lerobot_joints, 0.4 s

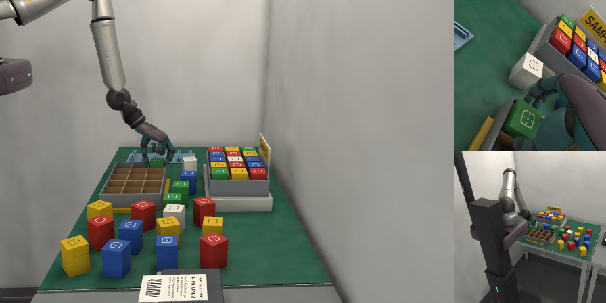R joints -29 70 -15 105 6 -27 21, 532 117 71, 0 -1 -100, 100 2 0, 50, tips 15 14 124, 24 79 125, 7 79 125, -10 41 60, -21 40 55. Torso joints 879. Base. Camera 667 -1239 520, 7 95 -29, 100 -6 3
{"j1.pos": -29.4, "j2.pos": 69.6, "j3.pos": -14.8, "j4.pos": 104.6, "j5.pos": 5.9, "j6.pos": -27.4, "j7.pos": 21.2, "grip.pos": 52, "thumb_x.pos": 14.7, "thumb_y.pos": 14.1, "thumb_z.pos": 124.3, "index_x.pos": 24.1, "index_y.pos": 79.4, "index_z.pos": 125.4, "middle_x.pos": 6.6, "middle_y.pos": 79.5, "middle_z.pos": 125.3, "ring_x.pos": -9.9, "ring_y.pos": 41.0, "ring_z.pos": 59.9, "little_x.pos": -21.3, "little_y.pos": 39.6, "little_z.pos": 55.1, "t1.pos": 879.2, "forward.pos": 0.0, "left.pos": 0.0, "turn_left.pos": 0.0}

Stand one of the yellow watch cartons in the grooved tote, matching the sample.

{"j1.pos": -24.6, "j2.pos": 64.0, "j3.pos": -16.5, "j4.pos": 113.0, "j5.pos": 3.1, "j6.pos": -29.8, "j7.pos": 23.6, "grip.pos": 56, "thumb_x.pos": 14.7, "thumb_y.pos": 12.9, "thumb_z.pos": 124.3, "index_x.pos": 24.1, "index_y.pos": 81.4, "index_z.pos": 125.4, "middle_x.pos": 6.6, "middle_y.pos": 81.5, "middle_z.pos": 125.3, "ring_x.pos": -9.8, "ring_y.pos": 40.2, "ring_z.pos": 65.6, "little_x.pos": -21.4, "little_y.pos": 39.5, "little_z.pos": 57.8, "t1.pos": 877.7, "forward.pos": -0.1, "left.pos": 0.1, "turn_left.pos": 0.0}
